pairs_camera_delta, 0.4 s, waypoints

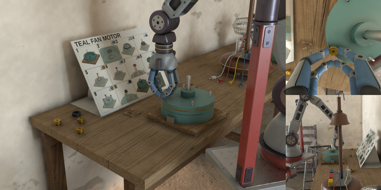R 70 -8 1139, 0 92 39, 90 17 -40, 18, tips 18 -16 147, 18 17 147, -18 6 143, -18 -5 143. Base. Camera 530, 0 -93 -38

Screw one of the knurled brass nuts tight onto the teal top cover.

position x=+0 y=+0 z=+0 rotation rx=+0.0 ry=-2.7 rz=-1.1 grip=-13 thumb thumb_x=+0 thumb_y=+1 thumb_z=-1 index index_x=+0 index_y=-2 index_z=+0 middle middle_x=+0 middle_y=+1 middle_z=+1 ring ring_x=+0 ring_y=+0 ring_z=+0 | base forward=+0 left=+0 turn_left=+0.0
